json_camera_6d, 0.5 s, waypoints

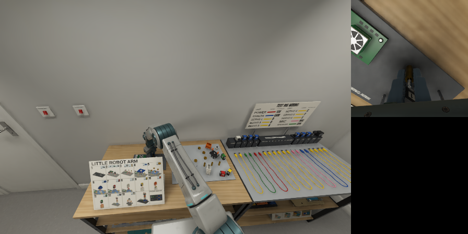R -190 316 972, 1 82 58, 68 -42 59, 12. Base. Camera 858, 0 -82 -57
{"arm": {"position": [-0.190, 0.316, 0.972], "rotation": [-0.730, -0.390, 0.561, 0.684, -0.424, 0.594], "gripper": 0.012}, "base": [0.000, 0.000, 0.000]}

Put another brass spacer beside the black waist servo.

{"arm": {"position": [-0.190, 0.313, 0.970], "rotation": [-0.730, -0.390, 0.562, 0.684, -0.423, 0.595], "gripper": 0.027}, "base": [0.000, 0.000, 0.000]}
